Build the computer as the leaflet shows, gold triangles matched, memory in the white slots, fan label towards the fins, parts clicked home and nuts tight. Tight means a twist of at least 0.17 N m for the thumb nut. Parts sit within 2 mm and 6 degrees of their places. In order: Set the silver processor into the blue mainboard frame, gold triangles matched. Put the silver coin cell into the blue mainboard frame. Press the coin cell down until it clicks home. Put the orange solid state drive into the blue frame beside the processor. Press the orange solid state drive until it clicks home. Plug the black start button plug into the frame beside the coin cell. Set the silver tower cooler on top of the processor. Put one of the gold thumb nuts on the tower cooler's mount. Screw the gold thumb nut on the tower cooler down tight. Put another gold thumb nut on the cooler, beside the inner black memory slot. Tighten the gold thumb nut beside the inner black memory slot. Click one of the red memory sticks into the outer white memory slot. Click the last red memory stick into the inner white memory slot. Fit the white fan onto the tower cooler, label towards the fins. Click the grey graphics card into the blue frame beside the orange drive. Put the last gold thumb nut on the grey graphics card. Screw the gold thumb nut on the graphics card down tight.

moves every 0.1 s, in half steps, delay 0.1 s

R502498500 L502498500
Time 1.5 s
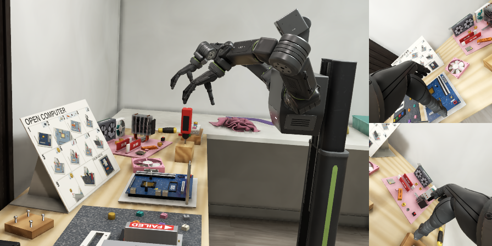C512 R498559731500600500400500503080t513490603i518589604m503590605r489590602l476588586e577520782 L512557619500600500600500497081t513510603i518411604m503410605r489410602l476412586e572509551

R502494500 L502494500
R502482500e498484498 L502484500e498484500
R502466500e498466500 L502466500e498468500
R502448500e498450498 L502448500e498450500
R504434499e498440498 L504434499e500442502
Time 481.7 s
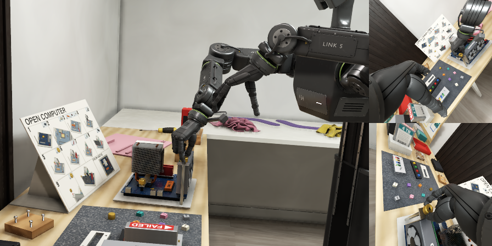C512 R501592552500600500422500438003t504528604i522550606m506538559r492535553l482534547e530518637 L530543502500600500595500470081t513510603i518411604m503410605r489410602l476412586e623506470

Rt512514495
Rt511515494
Ri498484494
Rt508517494
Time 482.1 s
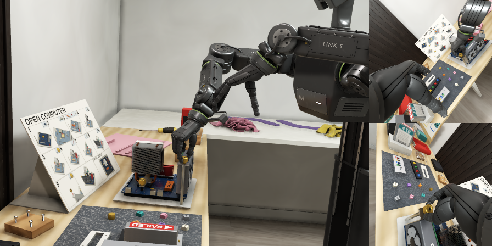C512 R501592552500600500422500438007t510525604i516553606m506538559r492535553l482534547e530518637 L531543502500600500595500470081t513510603i518411604m503410605r489410602l476412586e623506470

Rt503499500i498501500
Rt501496500i499504500
Rt500495500i499505500
Rt497497499i502503499
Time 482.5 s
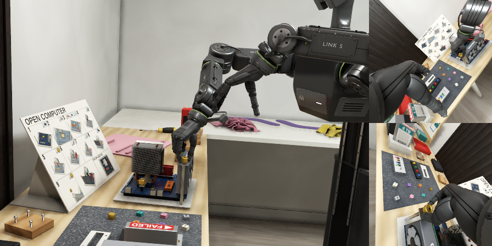C512 R501592552500600500422500438010t514523604i513555606m506538559r492535553l482534547e530518637 L531543502500600500595500470081t513510603i518411604m503410605r489410602l476412586e623506470

Rt491500500i508500500
Rt486504500i512496500
Rt487506500i512494500
Rt495508499i506492499
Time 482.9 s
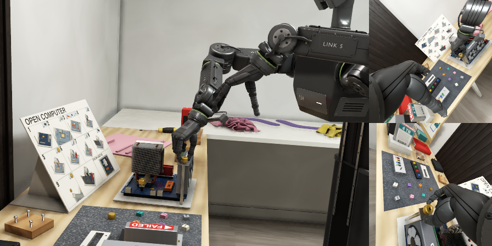C512 R502592552500600500422500438013t506521604i520557606m506538559r492535553l482534547e530518637 L531543502500600500595500470081t513510603i518411604m503410605r489410602l476412586e623506470

Rt504512499i498489498
Rt511515498i493485496
Rt514510499i493488496
hold
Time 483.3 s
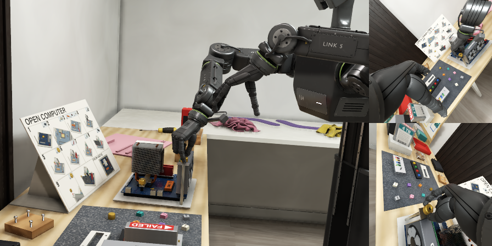C512 R502592552500600500422500438001t501530604i524548605m506538559r492535553l482534547e530518637 L531543502500600500595500470081t513510603i518411604m503410605r489410602l476412586e623506470

Rt513510498i494489495
Rt512512497
Rt512513495i495488494
Rt512514494i495487494
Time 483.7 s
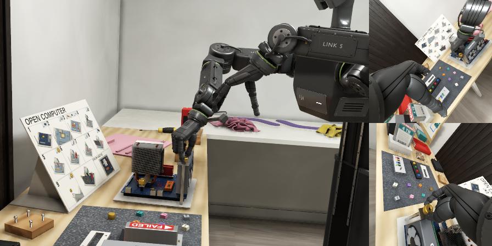C512 R501591552500600500422500438004t505527605i521550606m506538559r492535553l482534547e530518637 L531543502500600500595500470081t513510603i518411604m503410605r489410602l476412586e623506470

Rt511515494i495486494
Rt510516494
hold
Rt502500499i498500500
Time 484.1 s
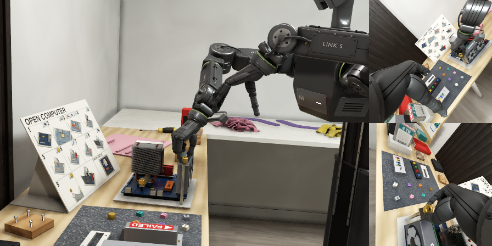C512 R501592552500600500422500438008t511525604i514553605m506538559r492535553l482534547e530518637 L531543502500600500595500470081t513510603i518411604m503410605r489410602l476412586e623506470

Rt502498499i499503500
Rt501495500i499505500
Rt499496500i500503500
Rt493498500i505501500
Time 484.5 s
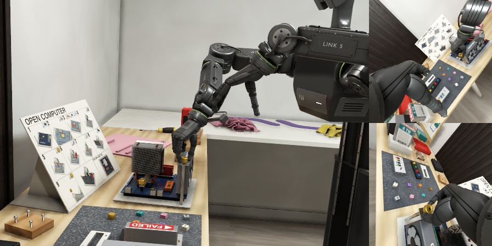C512 R502592552500600500422500438012t514523604i513556606m506538559r492535553l482534547e530518637 L531543502500600500595500470081t513510603i518411604m503410605r489410602l476412586e623506470

Rt488502500i511497500
Rt486506500i513495500
Rt491508500i509493500
Rt500510499i501491498
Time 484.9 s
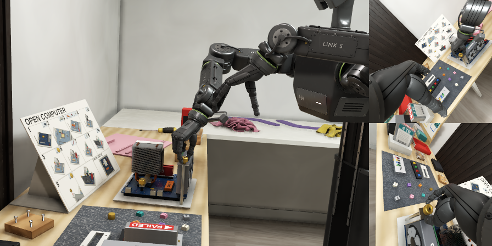C512 R502592552500600500422500438012t503522604i522555606m506538559r492535553l482534547e530518637 L531543502500600500595500470081t513510603i518411604m503410605r489410602l476412586e623506470

Rt509514498i494486496
Rt512515497i492484494
Rt513510499i494489496
Rt513509498
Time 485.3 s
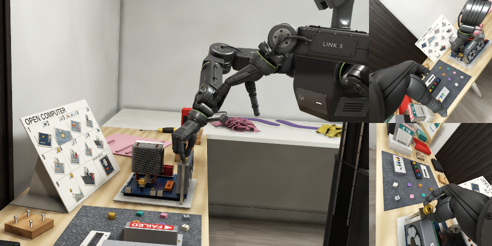C512 R502592552500600500422500438000t501530604i524548605m506538559r492535553l482534547e530518637 L531543502500600500595500470081t513510603i518411604m503410605r489410602l476412586e623506470

Rt513510497i494489495
Rt513512496
Rt512513495
Rt512515495i496486494
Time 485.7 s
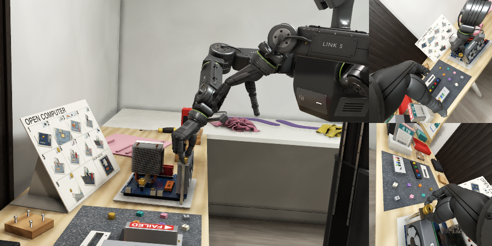C512 R501592552500600500422500438005t505527604i520551606m506538559r492535553l482534547e530518637 L531543502500600500595500470081t513510603i518411604m503410605r489410602l476412586e623506470

Rt511516494i496485494
hold
hold
Rt502499500i498501500
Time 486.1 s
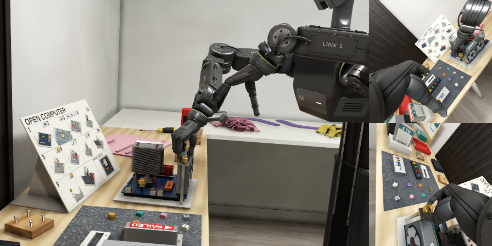C512 R501592552500600500422500438008t512525605i514553606m506538559r492535553l482534547e530518637 L531543502500600500595500470081t513510603i518411604m503410605r489410602l476412586e623506470

Rt501496500i499505500
Rt500495500
Rt496497499i503503499
Rt490500500i509499500
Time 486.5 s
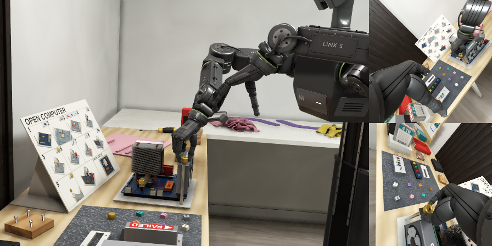C512 R502592552500600500422500438013t514522605i513557606m506538559r492535553l482534547e530518637 L531543502500600500595500470081t513510603i518411604m503410605r489410602l476412586e623506470

Rt486505500i512496500
Rt488506500i511494500
Rt496509499i504492499
Rt506513498i497488497
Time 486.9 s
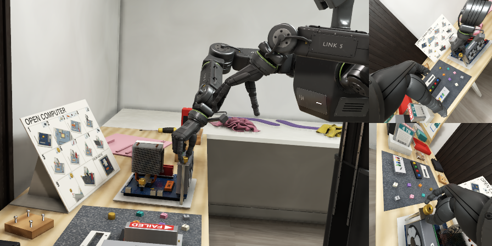C512 R502592552501600500422500438010t501524605i524554606m506538559r492535553l482534547e530518637 L531543502500600500595500470081t513510603i518411604m503410605r489410602l476412586e623506470

Rt512516497i493484495
Rt514510499i494488496
Ri494489496
Rt513510497
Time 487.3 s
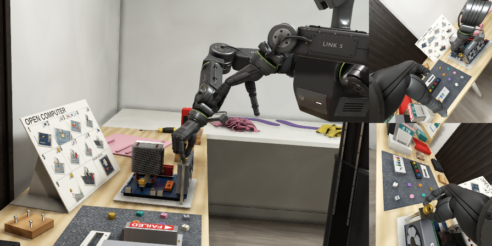C512 R501592553500600500422500438000t502530604i524548605m506538559r492535553l482534547e530518637 L531543502500600500595500470081t513510603i518411604m503410605r489410602l476412586e623506470

Ri493488495
Rt512513495i494488494
Rt512514495i494487494
Rt511516494
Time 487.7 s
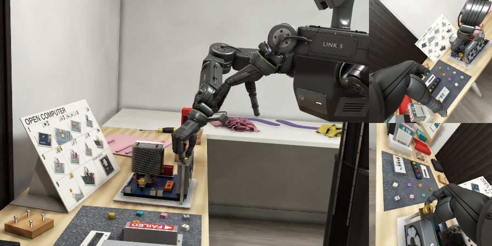C512 R501592552500600500422500438005t506526604i519551606m506538559r492535553l482534547e530518637 L531543502500600500595500470081t513510603i518411604m503410605r489410602l476412586e623506470

Rt510517494
hold
Rt502500499i498501500
Rt501497499i498503500
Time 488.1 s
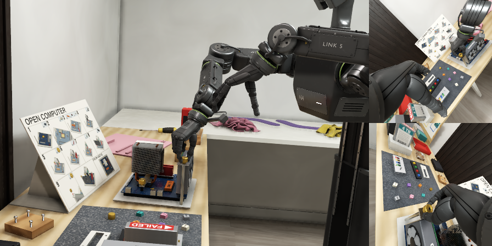C512 R501592552500600500422500438008t513525605i514553605m506538559r492535553l482534547e530518637 L531543502500600500595500470081t513510603i518411604m503410605r489410602l476412586e623506470

Rt501495500i498505500
Rt499496500i501503500
Rt493499500i507501500
Rt487503500i511497500
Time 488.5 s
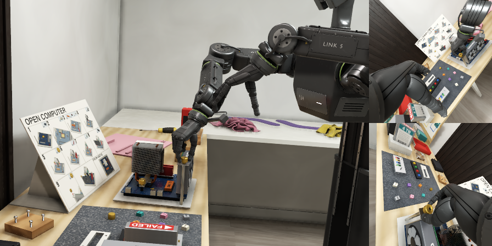C512 R502592552500600500422500438014t513521604i513558606m506538559r492535553l482534547e530518637 L531543502500600500595500470081t513510603i518411604m503410605r489410602l476412586e623506470

Rt486506500i512494500
Rt492508500i507493499
Rt502511499i499490498
Rt510515498i494485496
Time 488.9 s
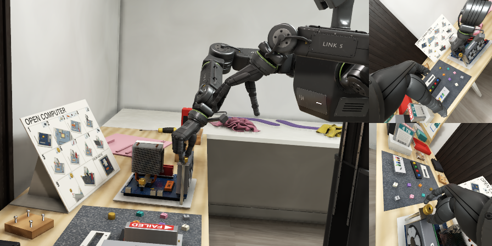C512 R502592552500600500422500438007t499525604i526553606m506538559r492535553l482534547e530518637 L531543502500600500595500470081t513510603i518411604m503410605r489410602l476412586e623506470

Rt512515497i493485495
Rt513510498i494489496
Rt513510498
Rt513511497i494489495
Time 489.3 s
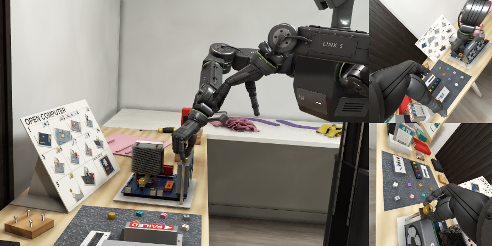C512 R502592552500600500422500438001t502529604i523548605m506538559r492535553l482534547e530518637 L531543502500600500595500470081t513510603i518411604m503410605r489410602l476412586e623506470

Rt513512496
Rt512514495i495487494
Rt511515494
Rt510517494
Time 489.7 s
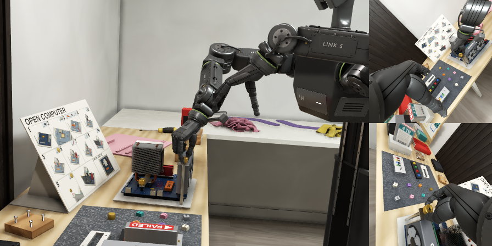C512 R502592552500600500422500438006t508526605i519552606m506538559r492535553l482534547e530518637 L531543502500600500595500470081t513510603i518411604m503410605r489410602l476412586e623506470

Ri498484494
hold
Rt502498499i498502500
Rt500495499i499505500
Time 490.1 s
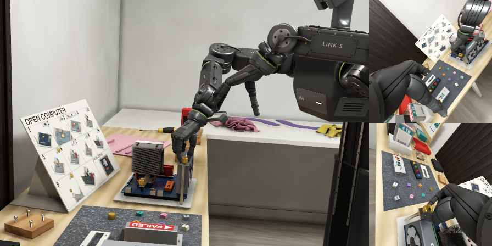C512 R501592552500600500422500438008t514525605i513553605m506538559r492535553l482534547e530518637 L530543502500600500595500470081t513510603i518411604m503410605r489410602l476412586e623506470

Rt499495499i500505500
Rt494497500i504502500
Rt488501500i510499500
Rt486506500i513495500
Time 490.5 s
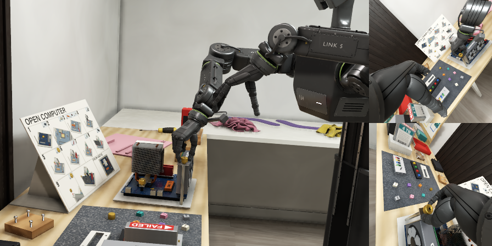C512 R502592552500600500422500438015t513520604i513558606m506538559r492535553l482534547e530518637 L531543502500600500595500470081t513510603i518411604m503410605r489410602l476412586e623506470

Rt490508500i510493500
Rt498510500i502491499
Rt507513499i495487497
Rt512515497i493484494
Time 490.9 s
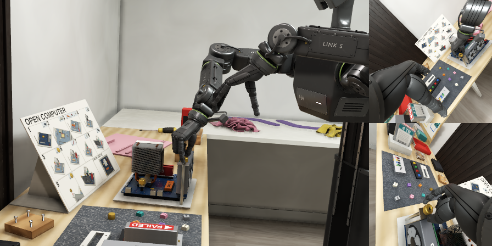C512 R502592552500600500422500438005t500527604i526551606m506538559r492535553l482534547e530518637 L531543502500600500595500470081t513510603i518411604m503410605r489410602l476412586e623506470

Rt513510498i494489496
Rt513509498
Rt513510497i493489495
hold
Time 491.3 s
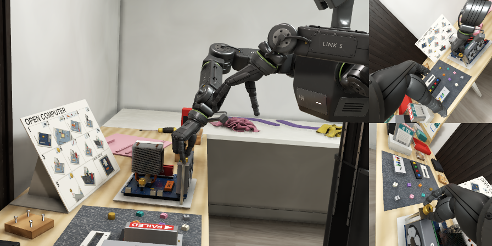C512 R502592552500600500422500438002t503529604i523549606m506538559r492535553l482534547e530518637 L531543502500600500595500470081t513510603i518411604m503410605r489410602l476412586e623506470

Rt512513495i495487494
Rt511515495i496486494
Rt511516494
Ri498484494
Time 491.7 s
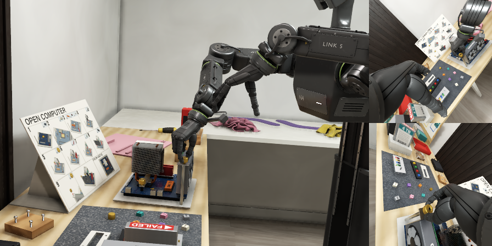C512 R501592552500600500422500438007t508526604i517552606m506538559r492535553l482534547e530518637 L531543502500600500595500470081t513510603i518411604m503410605r489410602l476412586e623506470

hold
Rt503499500i498501500
Rt501496499i499504500
Rt500495500i499505500
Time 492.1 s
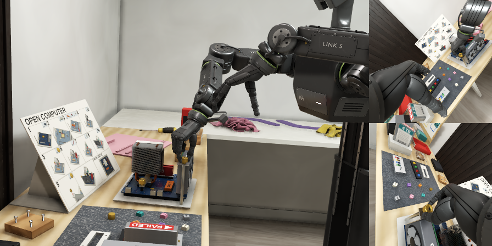C512 R501592552500600500422500438008t513525605i513554606m506538559r492535553l482534547e530518637 L530543502500600500595500470081t513510603i518411604m503410605r489410602l476412586e623506470

Rt497497499i502503499
Rt491500500i508500500
Rt487504500i512496500
Rt487506500i512494500
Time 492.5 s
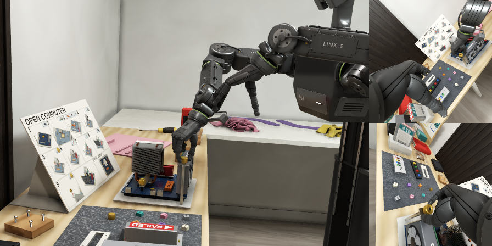C512 R502592552500600500422500438014t510521604i515558605m506538559r492535553l482534547e530518637 L531543502500600500595500470081t513510603i518411604m503410605r489410602l476412586e623506470

Rt494508500i505492499
Rt504512499i498489498
Rt511515498i493485496
Rt514510498
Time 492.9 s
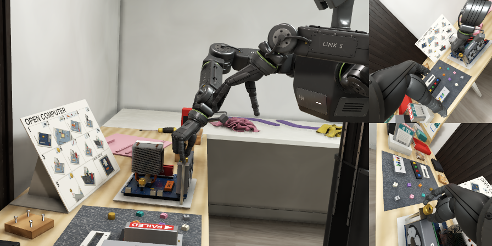C512 R502592552500600500422500438002t500529604i525549605m506538559r492535553l482534547e530518637 L531543502500600500595500470081t513510603i518411604m503410605r489410602l476412586e623506470

Ri494489496
hold
hold
Rt511512497i496489495
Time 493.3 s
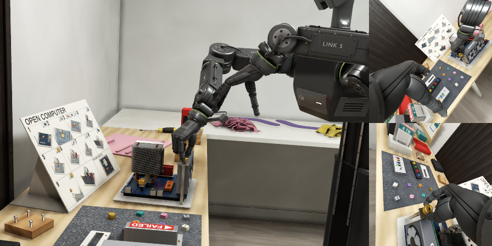C512 R501592552500600500422500438003t504528605i522549606m506538559r492535553l482534547e530518637 L531543502500600500595500470081t513510603i518411604m503410605r489410602l476412586e623506470

Ri496489495
Ri496488495
Rt510513496
Ri496487495
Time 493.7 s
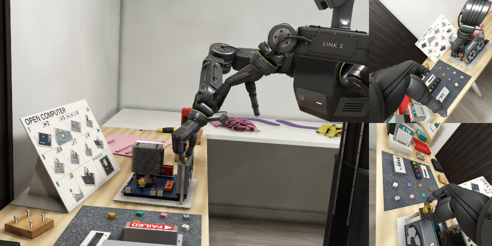C512 R502592552500600500422500438005t507526605i521551606m506538559r492535553l482534547e530518637 L531543502500600500595500470081t513510603i518411604m503410605r489410602l476412586e623506470

Rt506516495i496486494
Rt502511497i497491496
Rt497502499i501500499
Rt495497499i503504500
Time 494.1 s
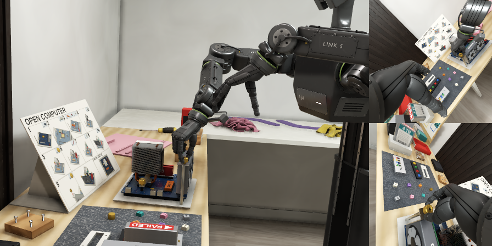C512 R502592552500600500422500438006t507526605i519552606m506538559r492535553l482534547e530518637 L531543502500600500595500470081t513510603i518411604m503410605r489410602l476412586e623506470

Rt498496499i502504500
Rt502496500i498504500
Rt507496500i494504500
Rt508498500i492503500
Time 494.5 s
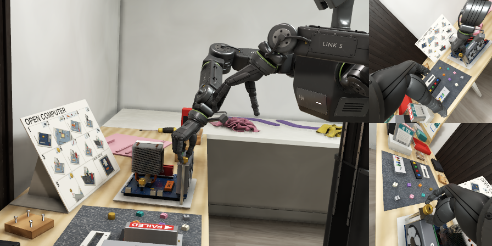C512 R501592553501600500422500438012t504522604i521556605m506538559r492535553l482534547e530518637 L530543502500600500595500470081t513510603i518411604m503410605r489410602l476412586e623506470

Rt499500500i501500500
Rt501500500i498500500m500499502r500500501l500500501
Rt502500501i497500500m500499503r500499503
Rt504501501i495502500l500499502
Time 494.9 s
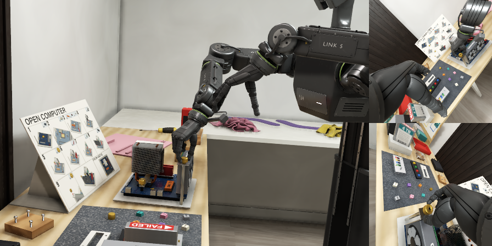C512 R502592552500600500422500438014t508521604i517558606m506537560r492535553l482534548e530518637 L531543502500600500595500470081t513510603i518411604m503410605r489410602l476412586e623506470

Rt503505500i498496500l500499502
Rt501506500i500494500
Rt500506500
Rt500501500i500496500
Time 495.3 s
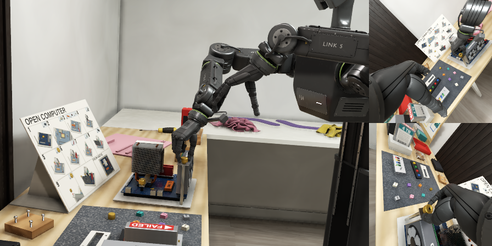C512 R502592552500600500422500438010t512524605i513556606m506537562r492534556l482533550e530518637 L531543502500600500595500470081t513510603i518411604m503410605r489410602l476412586e623506470

Rt501506498i501493498r500500499
Rt502512496i502488496m500500497r500500497l500500498
Rt502516494i503484494l501500498
Ri502485495
Rt502516495m500500497r500500498l501501498
Rr500500498
Rm500500497r500500498l500500498
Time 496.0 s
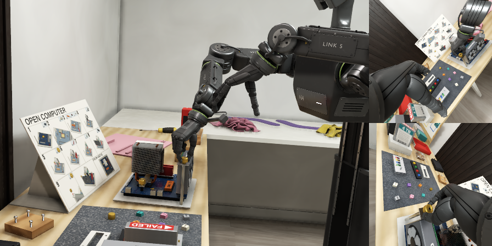C512 R501592552500600500422500438007t512525604i513554605m506537558r492534552l483533547e530518637 L531543502500600500595500470081t513510603i518411604m503410605r489410602l476412586e623506470

hold
Rm500500497r500500498l500500498
hold
hold
Rm500501498r500501498l500501498
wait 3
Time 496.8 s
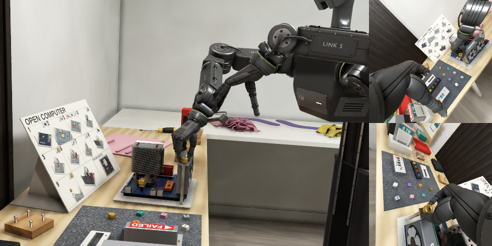C512 R502592552500600500422500438008t512525604i513554605m506538553r492535548l482534543e530518637 L531543502500600500595500470081t513510603i518411604m503410605r489410602l476412586e623506470

Rr500501499l500501499
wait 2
Rt501513496i502487496m500500501r500500501l500500501
Rt500500499i500500499r500499502
Rt500495500i501505500m500500502l500499502
Rt496496500i504504500m500500502r500499502
Rt491499500i509501500m500500502r500500502l501499502
Rt487504500i511496500m500500502
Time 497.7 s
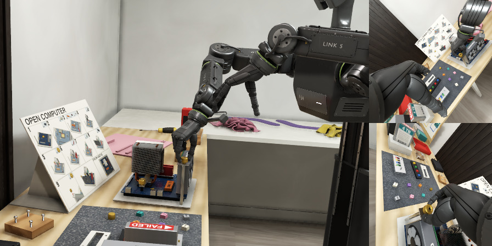C512 R502592552500600500422500438014t510521604i515558605m506538555r492534549l481534544e530518637 L531543502500600500595500470081t513510603i518411604m503410605r489410602l476412586e623506470

Rt489506500i510494500r500500502
Rt496509500i504492500m500500502l500500501
Rt506512499i497488498
Rt512515498i493485495
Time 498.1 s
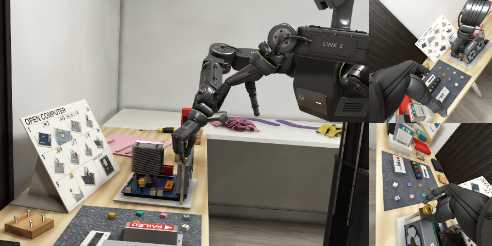C512 R501592552500600500422500438004t499528604i526551605m506538557r492534551l482534546e530518637 L531543502500600500595500470081t513510603i518411604m503410605r489410602l476412586e623506470

Rt514510499
Ri494489496r500500501
Rt513510498
Rt513511497i494488495l500500501
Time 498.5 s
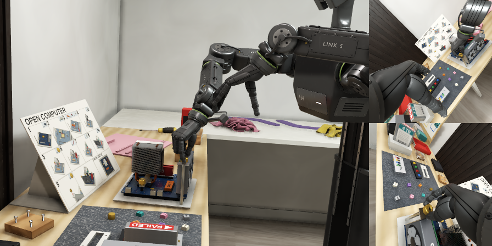C512 R502592552500600500422500438002t503529605i523549606m506538558r492534552l482534546e530518637 L531543502500600500595500470081t513510603i518411604m503410605r489410602l476412586e623506470

Rt512513495i494487494m500500501
hold
Rt511516494i496486494
Ri497485494
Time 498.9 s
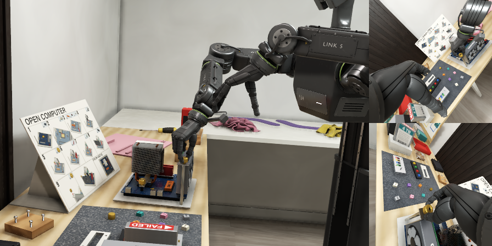C512 R501592552500600500422500438007t508525605i517552606m506538558r492534553l482534547e530518637 L531543502500600500595500470081t513510603i518411604m503410605r489410602l476412586e623506470

hold
Rt503500499i497501499
Rt501497499i500503500
Rt500496499i499505500
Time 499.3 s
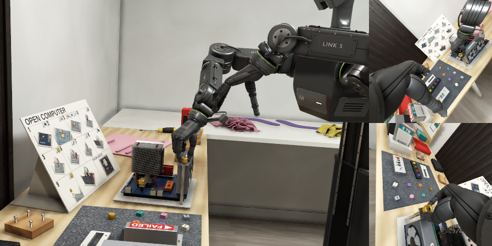C512 R501592553500600500422500438009t513524605i512555605m506538558r492534553l482534547e530518637 L531543502500600500595500470081t513510603i518411604m503410605r489410602l476412586e623506470

Rt498497500i501503500
Rt492499500i506501500
Rt487503500i511497500
Rt487506500i513494500
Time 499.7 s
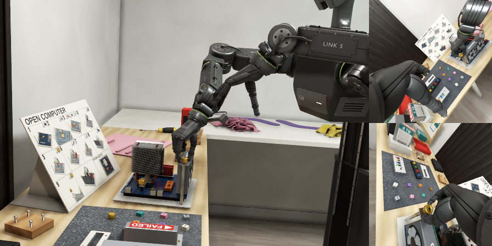C512 R502592552500600500422500438014t509521604i516558606m506538558r492534553l482534547e530518637 L531543502500600500595500470081t513510603i518411604m503410605r489410602l476412586e623506470

Rt492508500i508493500
Rt501510499i500490498
Rt510514498i494486496
Rt512515497i492485494
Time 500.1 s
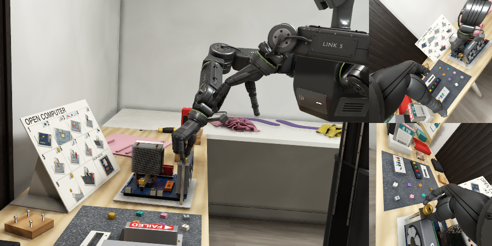C512 R502592552500600500422500438001t500530604i525549605m506538558r492534553l482534547e530518637 L531543502500600500595500470081t513510603i518411604m503410605r489410602l476412586e623506470

Rt514509499i494489496
hold
Rt513510497i495489495
Rt513512496i495488495
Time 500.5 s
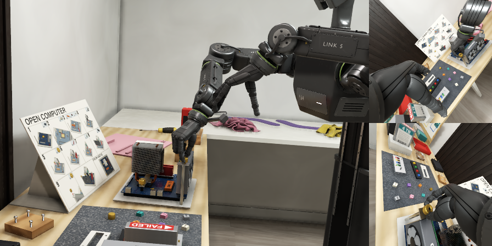C512 R501592552500600500422500438003t504528605i522550606m506538558r492534553l482534547e530518637 L531543502500600500595500470081t513510603i518411604m503410605r489410602l476412586e623506470

Rt512514495i495487494
Rt511515494i496486494
Rt510516494
Rt509517494
